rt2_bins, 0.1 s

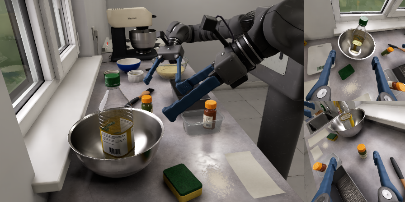R 496 -72 145, 41 68 -60, 79 -60 -14, 124. L 528 297 241, 69 -32 -65, -42 -91 0, 124. Camera 649 771 474, -12 -89 -43, -99 15 -3

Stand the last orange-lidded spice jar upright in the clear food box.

0 133 130 127 121 126 124 0 128 128 128 128 128 128 1
